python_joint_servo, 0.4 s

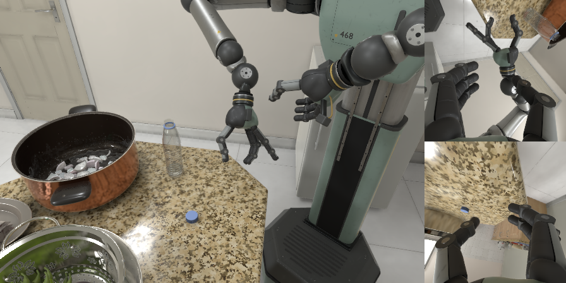R joints 85 65 -117 136 -24 -37 -16, 458 -147 73, 52 39 -76, -78 57 -25, 52, tips 0 -38 145, 23 32 146, 0 31 146, -23 101 130. L joints 104 41 -100 131 -36 9 -43, 380 -62 247, -7 -72 -69, 67 -55 50, 61, tips 0 40 145, 23 -39 146, 0 -39 146, -23 -39 146. Torso joints 820. Camera 960 270 610, -56 -58 -59, -71 70 -2
right.servo_j([1.490, 1.141, -2.041, 2.375, -0.416, -0.647, -0.279])
right.gripper.move(0.052)
right.move_thumb(0.000, -0.038, 0.145)
right.move_index(0.023, 0.032, 0.146)
right.move_middle(0.000, 0.031, 0.146)
right.move_ring(-0.023, 0.101, 0.130)
left.servo_j([1.812, 0.716, -1.754, 2.282, -0.622, 0.161, -0.752])
left.gripper.move(0.061)
left.move_thumb(0.000, 0.040, 0.145)
left.move_index(0.023, -0.039, 0.146)
left.move_middle(0.000, -0.039, 0.146)
left.move_ring(-0.023, -0.039, 0.146)
torso.move(0.820)

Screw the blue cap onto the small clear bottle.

right.servo_j([1.674, 0.879, -2.018, 2.149, -0.760, -0.355, -0.143])
right.gripper.move(0.051)
right.move_thumb(0.000, -0.035, 0.145)
right.move_index(0.023, 0.034, 0.146)
right.move_middle(0.000, 0.034, 0.146)
right.move_ring(-0.023, 0.102, 0.130)
left.servo_j([1.642, 0.717, -1.774, 2.283, -0.467, -0.082, -0.665])
left.gripper.move(0.070)
left.move_thumb(0.000, 0.045, 0.145)
left.move_index(0.023, -0.043, 0.147)
left.move_middle(0.000, -0.043, 0.147)
left.move_ring(-0.023, -0.043, 0.147)
